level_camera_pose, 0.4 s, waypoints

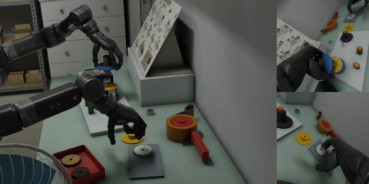R -67 606 1046, -1 100 0, 92 1 39, 67, tips 15 6 124, 24 88 126, 6 88 126, -10 40 66, -21 39 59. L -154 518 1479, 0 100 0, -91 0 41, 81, tips 15 -2 125, 20 -97 127, 3 -99 126, -13 -96 122, -27 -96 107. Base. Camera 1537, -2 40 92, 100 4 0
R483651511499600500592501539067t500500500i500500500m500500500r500500500l500500500 L461629620500600500409500541081t500500500i500500500m500500500r500500500l500500500 B500500500

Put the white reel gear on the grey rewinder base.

R497651513500600500584500555067l500500501 L461629620500600500409500541066t499473498i500510501m501511499r501504500
